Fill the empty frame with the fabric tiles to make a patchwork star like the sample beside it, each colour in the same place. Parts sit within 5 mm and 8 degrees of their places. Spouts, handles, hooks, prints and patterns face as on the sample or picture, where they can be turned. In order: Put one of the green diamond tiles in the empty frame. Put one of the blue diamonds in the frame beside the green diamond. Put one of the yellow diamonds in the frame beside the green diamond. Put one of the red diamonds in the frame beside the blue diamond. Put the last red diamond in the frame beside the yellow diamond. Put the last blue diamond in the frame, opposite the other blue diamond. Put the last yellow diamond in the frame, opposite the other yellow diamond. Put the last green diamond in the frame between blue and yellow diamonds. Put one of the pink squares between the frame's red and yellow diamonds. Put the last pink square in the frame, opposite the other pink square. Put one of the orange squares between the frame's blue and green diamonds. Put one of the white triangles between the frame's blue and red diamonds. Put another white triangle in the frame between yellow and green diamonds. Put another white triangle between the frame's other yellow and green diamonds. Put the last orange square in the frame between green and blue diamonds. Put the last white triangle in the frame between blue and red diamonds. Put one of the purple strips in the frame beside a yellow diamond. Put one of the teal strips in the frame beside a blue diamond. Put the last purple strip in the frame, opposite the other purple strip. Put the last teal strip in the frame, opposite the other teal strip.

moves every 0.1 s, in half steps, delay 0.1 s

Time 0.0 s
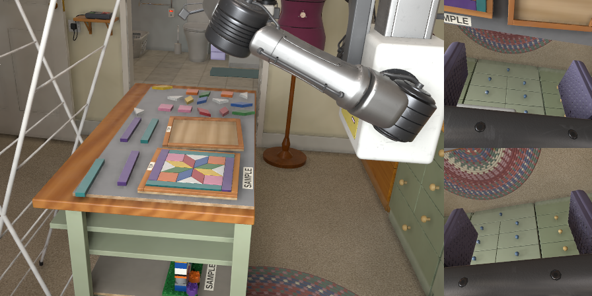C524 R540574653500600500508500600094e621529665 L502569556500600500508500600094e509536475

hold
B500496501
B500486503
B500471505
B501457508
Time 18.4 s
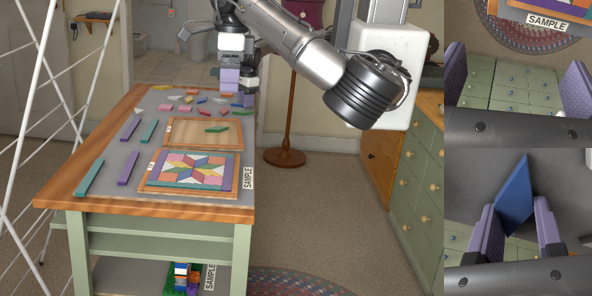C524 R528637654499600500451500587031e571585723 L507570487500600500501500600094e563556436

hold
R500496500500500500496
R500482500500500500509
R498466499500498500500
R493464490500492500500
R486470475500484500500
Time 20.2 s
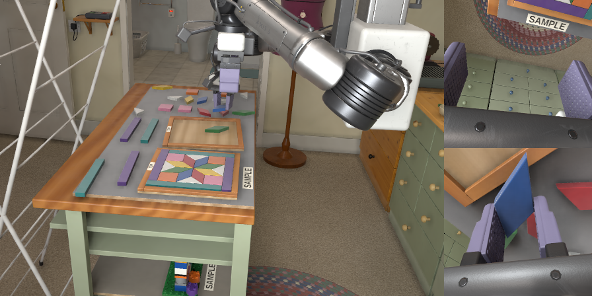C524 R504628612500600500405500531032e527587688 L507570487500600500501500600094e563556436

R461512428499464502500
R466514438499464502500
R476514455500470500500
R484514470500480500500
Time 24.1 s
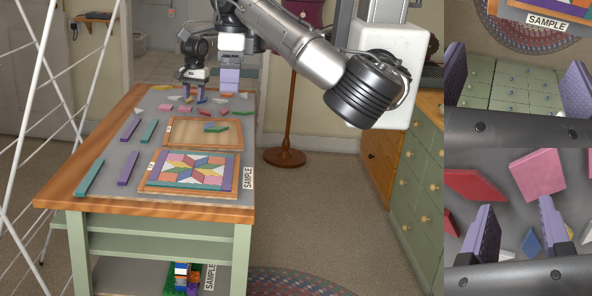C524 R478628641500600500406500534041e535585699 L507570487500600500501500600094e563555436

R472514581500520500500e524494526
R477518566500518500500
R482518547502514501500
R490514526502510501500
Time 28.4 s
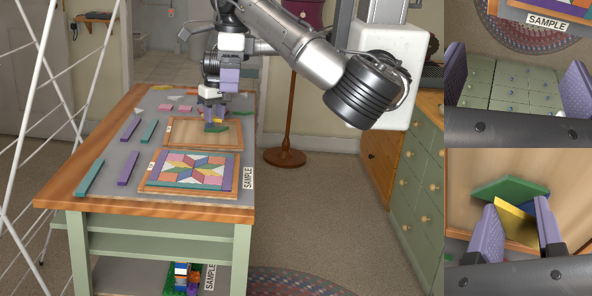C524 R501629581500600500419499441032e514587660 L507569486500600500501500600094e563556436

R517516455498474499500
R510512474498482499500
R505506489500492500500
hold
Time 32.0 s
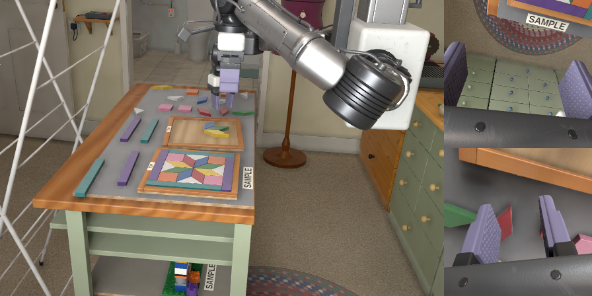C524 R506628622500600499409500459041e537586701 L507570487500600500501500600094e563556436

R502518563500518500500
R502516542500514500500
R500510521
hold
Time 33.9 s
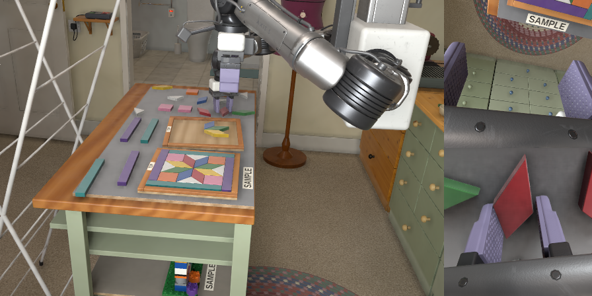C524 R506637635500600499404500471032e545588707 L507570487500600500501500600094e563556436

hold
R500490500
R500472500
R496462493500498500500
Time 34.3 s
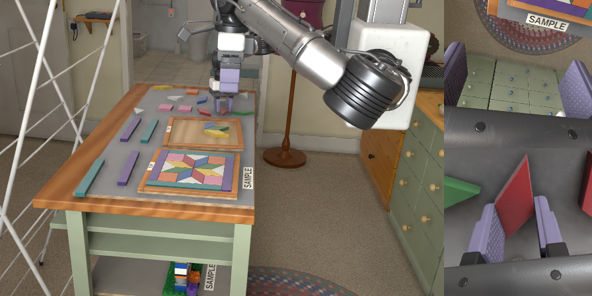C524 R506635635500600499404500471032e544587707 L507570486500600500501500600094e563556436

R489466480500492500500
R478474460500484500500
R466480438500478500500
R457486421500474500500
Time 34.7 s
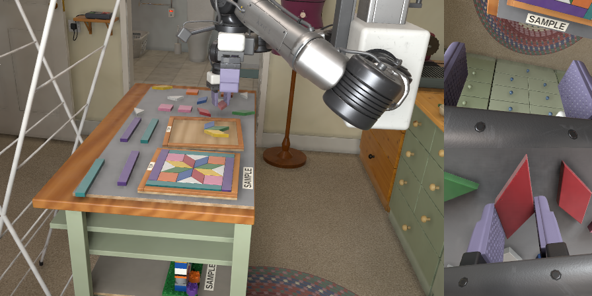C524 R502629627500600499408500461032e537585701 L507570487500600500501500600094e563556436

R452492409500472500500
R449498404500472500500
R450502402500472500500e438498407
R452506409499472502500e447498410
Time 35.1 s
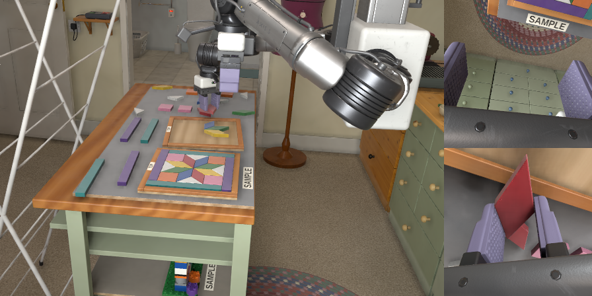C524 R492628608501600500417500444032e524586683 L507570487500600500501500600094e563555436

R455512418499472502500e458502417
R465518435500474500500e470506433
R476518453500480500500
R485512473499488502500
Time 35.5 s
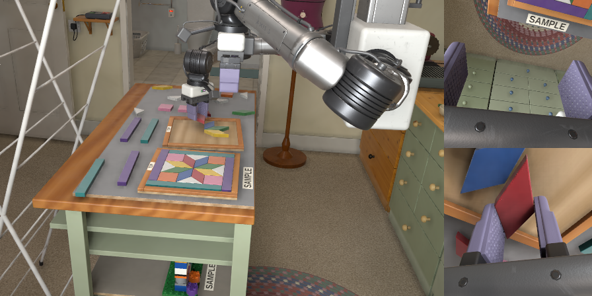C524 R485631594501600500429500430032e517586669 L507570486500600500501500600094e563556436

hold
hold
hold
hold
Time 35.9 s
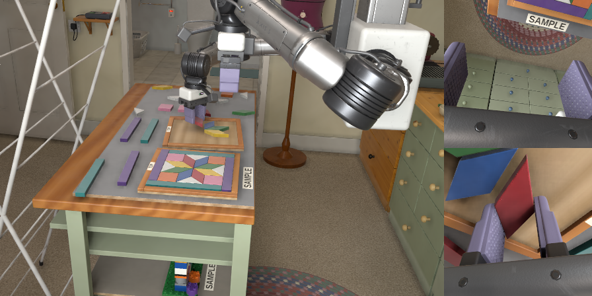C524 R484632592500600500430500428032e516587667 L507570487500600500501500600094e563556436

R501508498
R502518499
R502520499
R504516501
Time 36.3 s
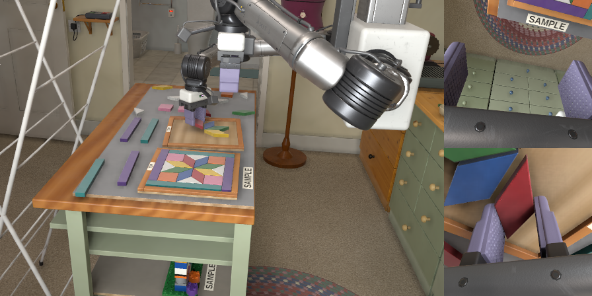C524 R484635592500600500430500428032e517588667 L507570487500600500501500600094e563556436

R504510499
R506506500
hold
hold
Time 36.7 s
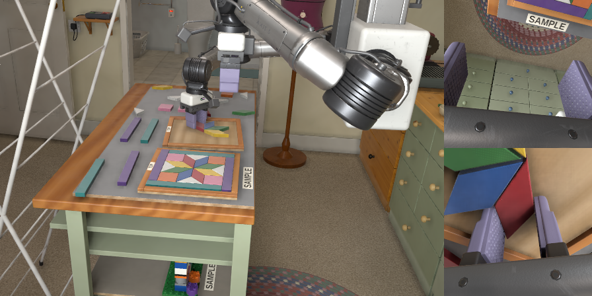C524 R485636592500600500430500428032e517589668 L507570487500600500501500600094e563556436

hold
R500500500498500499509
hold
hold
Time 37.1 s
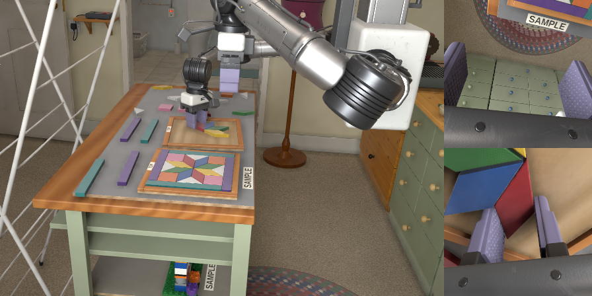C524 R485636592500600499430499428032e517589668 L507570487500600500501500600094e563556436

hold
hold
hold
R500490500
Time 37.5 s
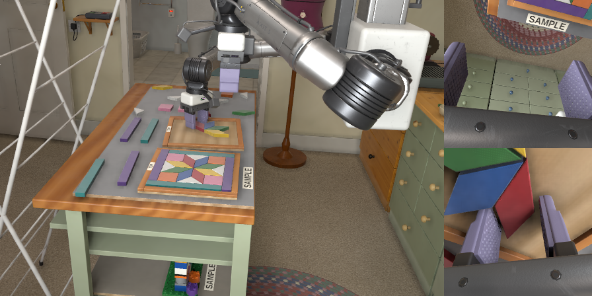C524 R485636592500600499430499428041e517589668 L507570487500600500501500600094e563556436

R500474500
R500466508500504500500
R502474521502510501500
R507482542502520501500
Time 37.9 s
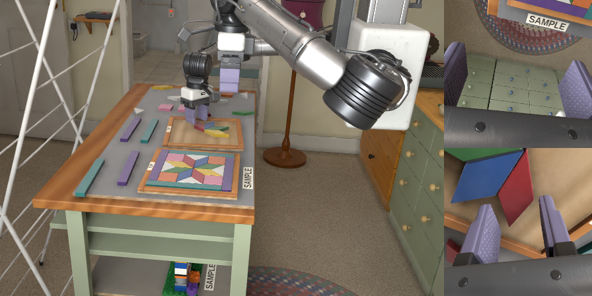C524 R485631594500600499428499430041e517587670 L507569486500600500501500600094e563556436

R512486560500530500500
R515490577500536500500
R516496588501538498500
R516504588501538498500e543498573
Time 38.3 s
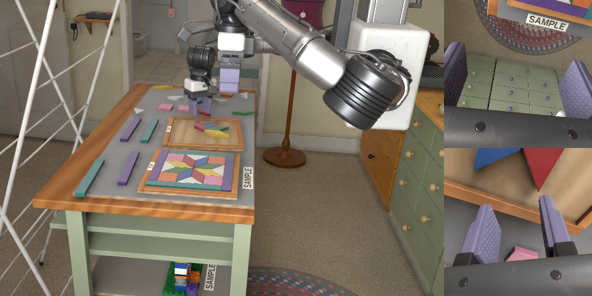C524 R488629609500600500414499449041e523586683 L507570487500600500501500600094e563556436

R514510581500538500500e543496567
R513516564500534500500
R507516546500526500500
R505512526500516500500
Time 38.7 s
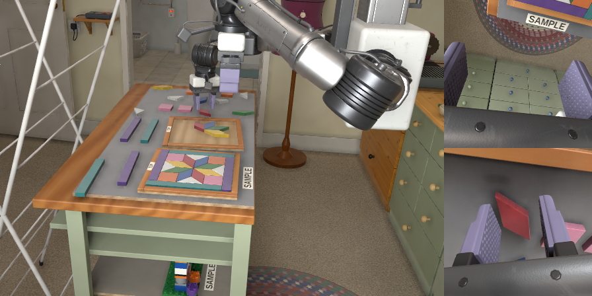C524 R491631622500600499404499471041e531586694 L507570487500600500501500600094e563556436

R501506511500508500500
hold
hold
hold
R500514500
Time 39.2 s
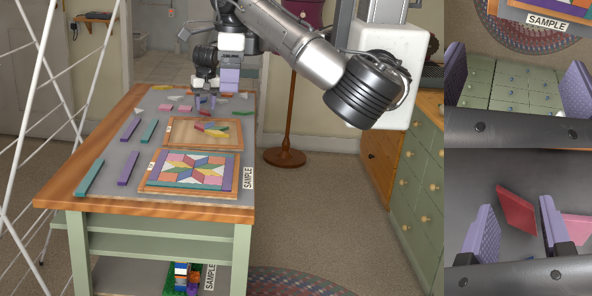C524 R491632624500600499403499475041e532587695 L507570487500600500501500600094e563556436

R500526500
R501528498
R501520498
hold
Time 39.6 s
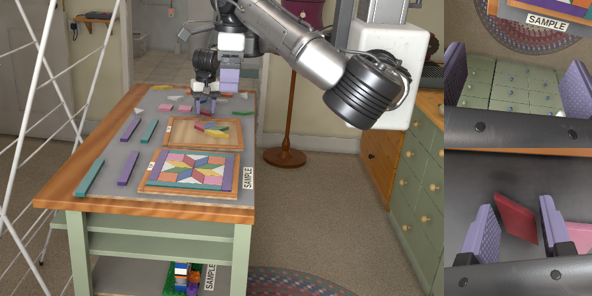C524 R491636624500600499403499475041e532589695 L507570487500600500501500600094e563556436

hold
hold
R500500500500500500489
hold
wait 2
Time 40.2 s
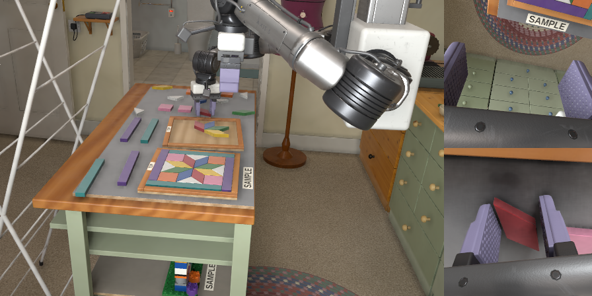C524 R491637624500600499403499475041e532589695 L507570487500600500501500600094e563556436

hold
hold
R500498500
R500482500
R499466498
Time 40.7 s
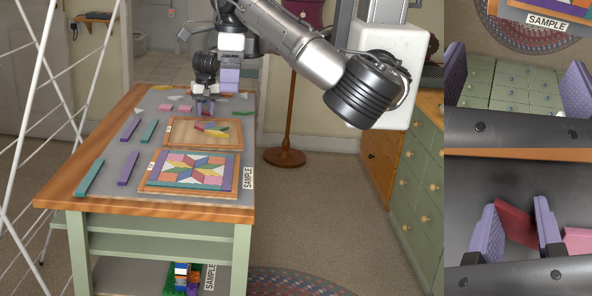C524 R491637624500600499403500475032e532589695 L507570487500600500501500600094e563556436

R500462485500502500500
R501468467500506500500
R504476443500508500500
R507484421500510500500
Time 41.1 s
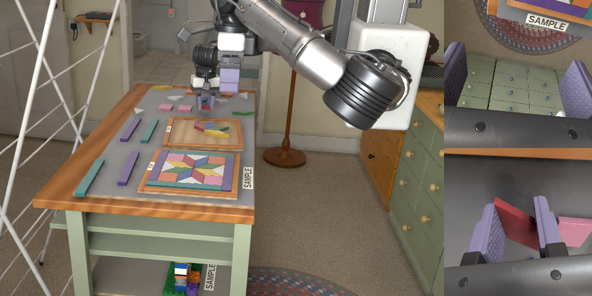C524 R491630619499600499403499477032e528586690 L507570487500600500501500600094e563556436

R507490404500510500500
R508492396500510500500e453496419
R509496392500510500500
R509498390500512500500
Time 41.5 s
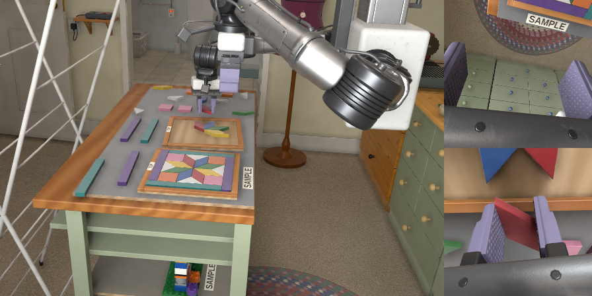C524 R493628599500600500401499484032e519586674 L507569486500600500501500600094e563556436

R509504390498512499500
R509506392498510499500
R508512402500510500500
R508514417500510500500
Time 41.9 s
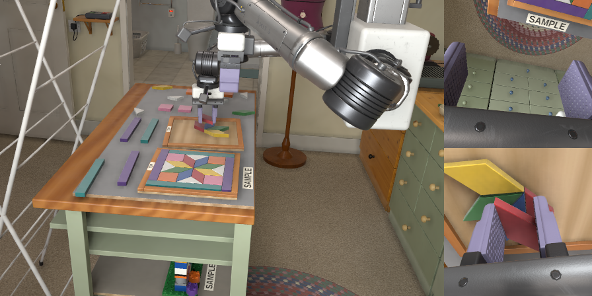C524 R494628577500600499400500492032e513588655 L507570487500600500501500600094e563556436

R505516439500510500500
R504514459
R501510482500504500500
hold
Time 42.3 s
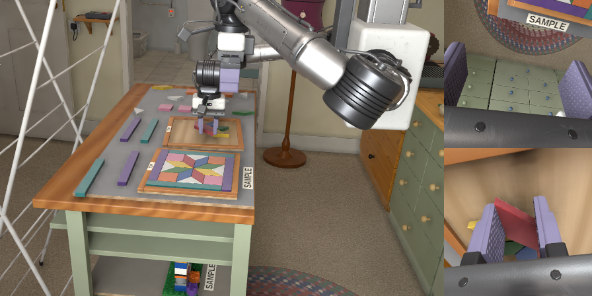C524 R496631565500600500400500498032e512590645 L507570486500600500501500600094e563556436

hold
hold
R500508500
R501516498
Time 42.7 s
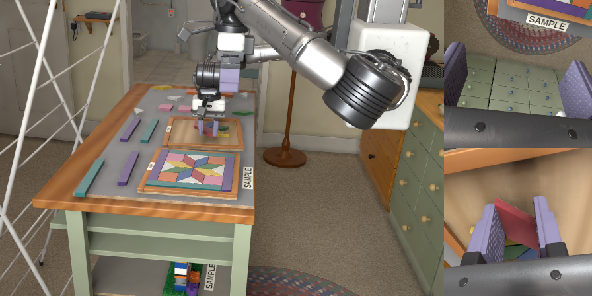C524 R496632565500600500400500499032e512590646 L507570487500600500501500600094e563556436

R500520500
R501514502
R503508505
R505504506e500496506
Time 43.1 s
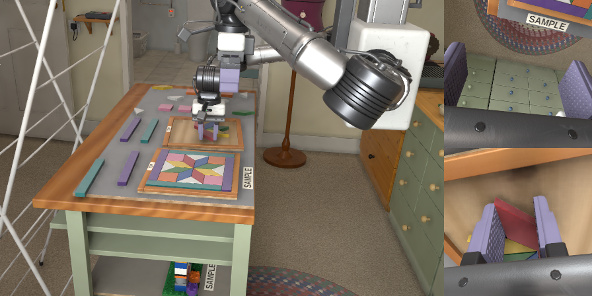C524 R496635565500600500400500499032e512592646 L507570486500600500501500600094e563556436

hold
hold
hold
R501500498500500500509
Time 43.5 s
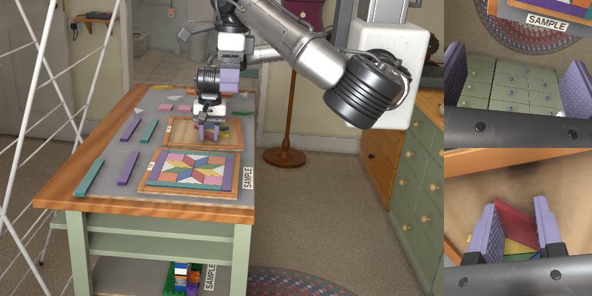C524 R496636566500600500400500499032e512592646 L507570487500600500501500600094e563555436

hold
hold
hold
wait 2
R500492500
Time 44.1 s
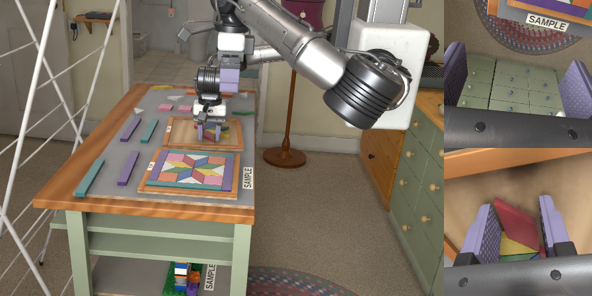C524 R496636566500600500400500499041e512592646 L507570487500600500501500600094e563555436

R500474500
R498466508500504500500
R495474524500508500500
R495484546500514500500
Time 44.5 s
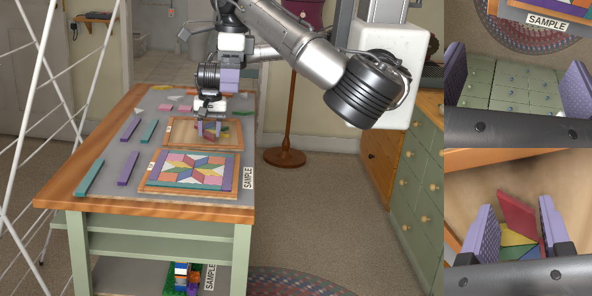C524 R496631567500600500400500500041e512589648 L507569486500600500501500600094e563555436

R492486569500520500500
R489486588500526500500
R487488600500526500500
R486492606500526500500
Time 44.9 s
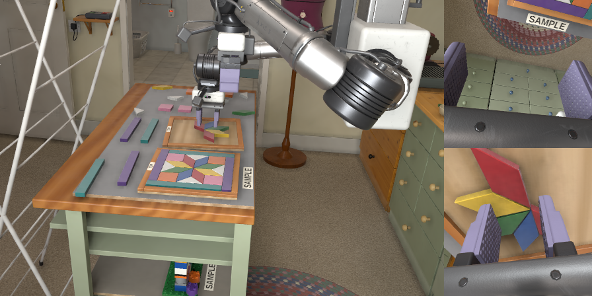C524 R494628582500600499401500515041e515588664 L507569487500600500501500600094e563555436

R487494609500526500500e534490591
R485496608500526500500e539490588
R485496608500526500500e542492583
R485498608501526498500e545492580
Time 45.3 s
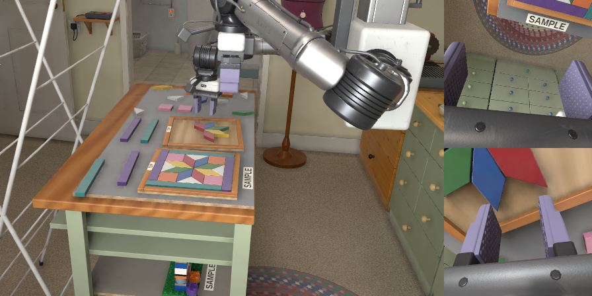C524 R491627604499600499406500533041e523587682 L507569487500600500501500600094e563555436

R488502607502526499500
R488504607502526501500
R485504608500528500500
R485506608500528500500
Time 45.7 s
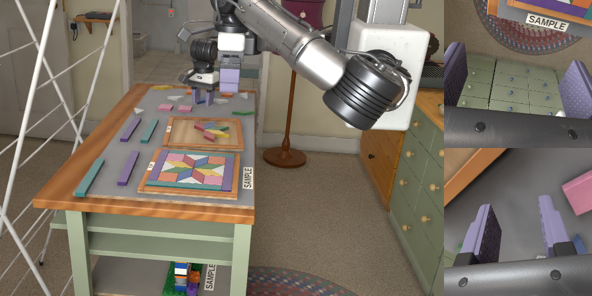C524 R488627626499600500414500551041e534586697 L507569487500600500501500600094e563556436

R485508608500526500500
R487512600500526500500
R490516591500526500500
R491518572502524501500
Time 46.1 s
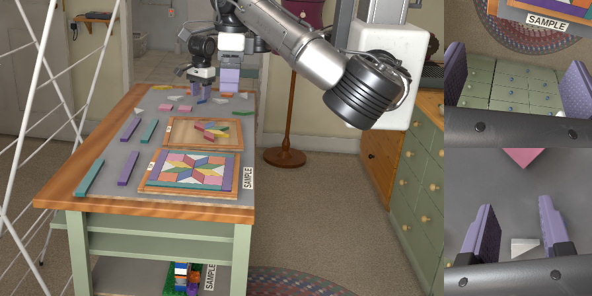C524 R485629648500600499425500566041e544586707 L507570487500600500501500600094e563556436

R493518552502518501500e524496519
R495512530500510500500
R499506512500504500500
hold
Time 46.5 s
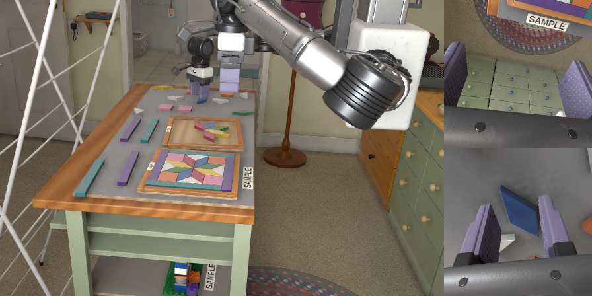C524 R484632658500600499433500574041e547586710 L507569487500600500501500600094e563556436

hold
hold
hold
R500512500
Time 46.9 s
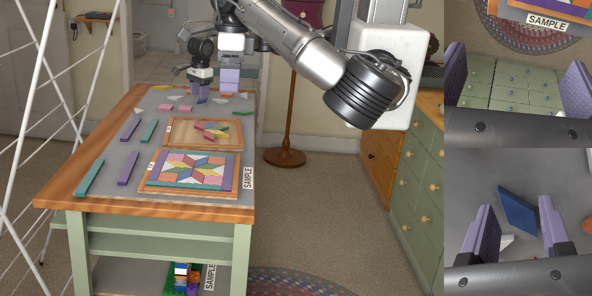C524 R484632658500600500433500574041e547586710 L507570487500600500501500600094e563556436

R500524500
R500528500
R500522500
hold
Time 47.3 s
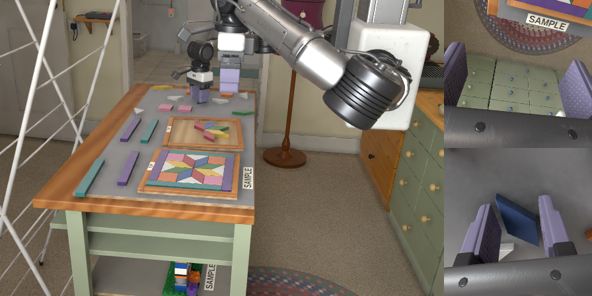C524 R484637658500600500433500574041e547588710 L507570486500600500501500600094e563556436

R500504500
hold
hold
R500500500500500500490
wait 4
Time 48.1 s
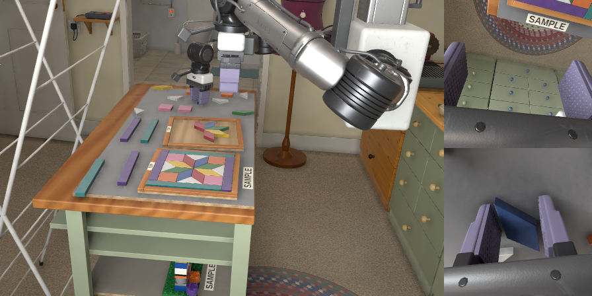C524 R484637658499600500433500574033e547588710 L507570487500600500501500600094e563556436

hold
R500490500
R500472500
R500462492
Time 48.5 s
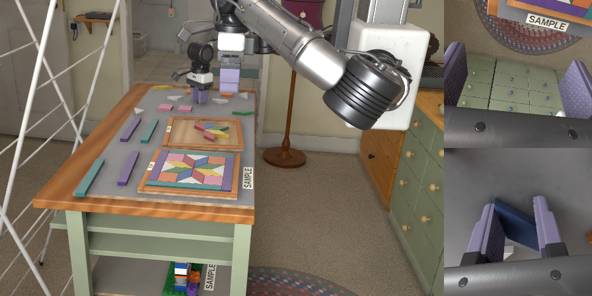C524 R484635657499600500433500574032e547587710 L507570486500600500501500600094e563556436

R500466479
R498474456
R499480431500498500500
R501486413
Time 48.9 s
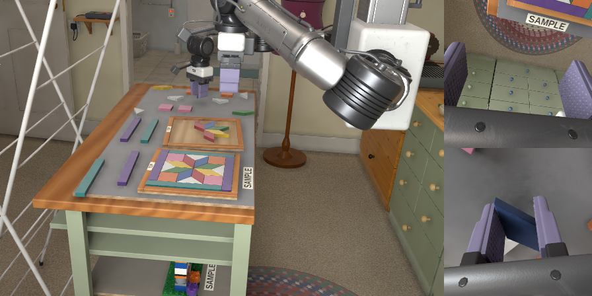C524 R484629649499600500433500574032e543586706 L507570487500600500501500600094e563556436

R500490402500498500500e446498449
R499490396
R500492394500498500500
R500496392500496500500
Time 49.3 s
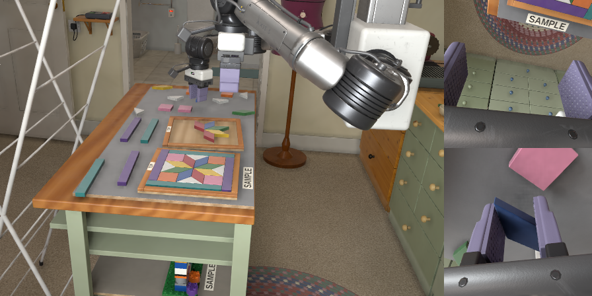C524 R484627628499600500432499573032e532586695 L507570487500600500501500600094e563556436

R500498392
R500498394
R500500394498498499500e455502420
R500502394e458500417
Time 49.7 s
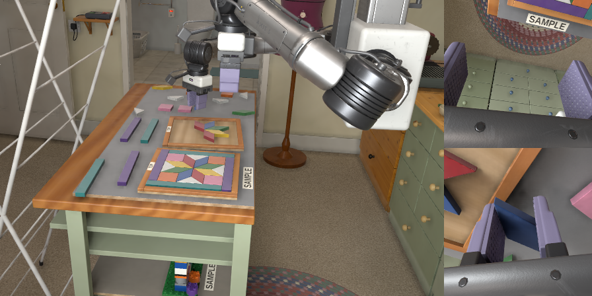C524 R484627606500600500430500572032e521587679 L507569487500600500501500600094e563556436

R500504394500498500500e461502412
R500506394500498500500e465504406
R500508394e471502408
R498510399499498502500
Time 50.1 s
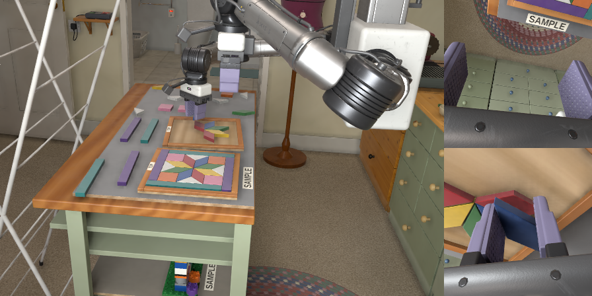C524 R484628584500600500430500571032e514588660 L507570486500600500501500600094e563556436

R500514408499496502500
R500516427
R502518451500498500500
R500512473
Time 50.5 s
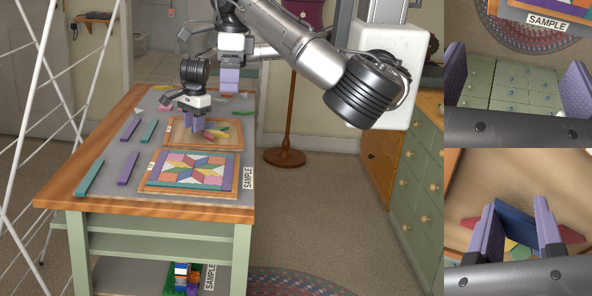C524 R484631568500600500428500570032e512589645 L507569486500600500501500600094e563556436

R499506489
hold
hold
R500508500
R501518498
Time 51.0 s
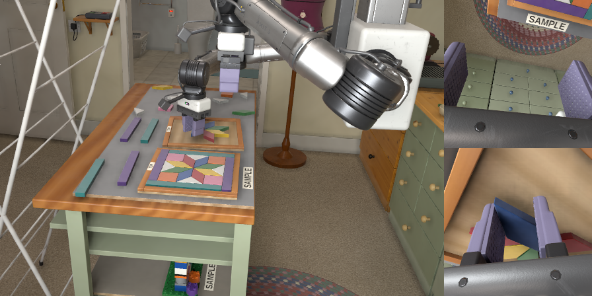C524 R484632567499600500428500569032e512590644 L507570487500600500501500600094e563556436

R502520499
R504514501
R504508501
R504506501
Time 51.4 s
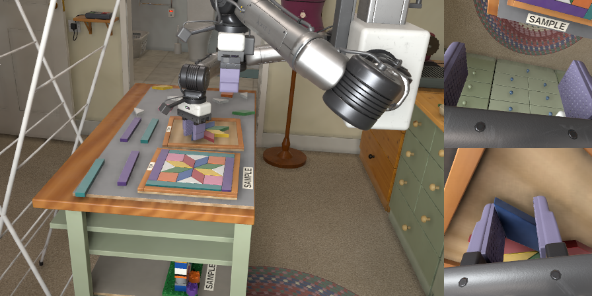C524 R485635567499600500428500569032e512592644 L507570486500600500501500600094e563556436

hold
hold
R502500501
hold
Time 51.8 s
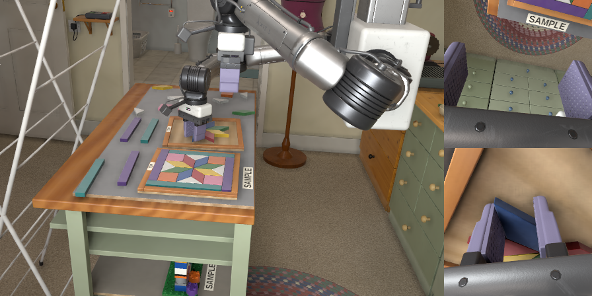C524 R485636567499600500428500569032e512592644 L507570487500600500501500600094e563556436

R500500500500500500509
hold
hold
hold
